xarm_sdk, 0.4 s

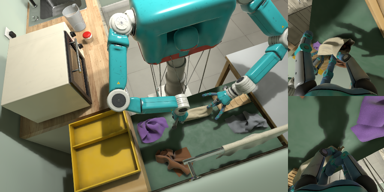R 360 -108 820, 0 0 -100, -99 -11 0, 0, tips 0 -1 117, -17 0 78, 0 11 124, 11 0 101. L 345 79 833, 2 -70 -71, -8 71 -70, 0, tips 0 6 126, 75 0 122, 0 -6 128, -75 0 122. Base. Camera 670 -264 1773, -48 0 -88, 25 96 -14
right.set_servo_cartesian([360.3, -108.2, 819.5, -179.8, 0.2, -83.6])
right.set_gripper_position(0)
right.move_thumb(0.0, -0.6, 117.2)
right.move_index(-17.2, 0.0, 78.5)
right.move_middle(0.0, 11.0, 123.8)
right.move_ring(10.8, 0.0, 101.4)
left.set_servo_cartesian([345.4, 79.0, 833.5, -135.4, -2.5, -176.2])
left.set_gripper_position(0)
left.move_thumb(0.0, 6.0, 125.8)
left.move_index(75.4, 0.0, 122.0)
left.move_middle(0.0, -5.6, 127.6)
left.move_ring(-74.8, 0.0, 122.3)
base.move(0.0, 0.0, 0.0)

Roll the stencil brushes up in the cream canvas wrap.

right.set_servo_cartesian([350.8, -107.8, 805.5, -179.8, 0.2, -83.6])
right.move_thumb(0.0, 3.5, 114.5)
right.move_index(-17.6, 0.0, 79.4)
right.move_middle(0.0, 0.9, 118.6)
right.move_ring(13.6, 0.0, 98.4)
left.set_servo_cartesian([339.6, 79.2, 829.2, -135.4, -2.4, -176.2])
left.set_gripper_position(4)
left.move_thumb(0.0, -16.8, 111.3)
left.move_index(75.7, 0.0, 122.0)
left.move_middle(0.0, 26.8, 106.9)
left.move_ring(-74.7, 0.0, 122.4)
base.move(0.3, 0.0, 0.0)
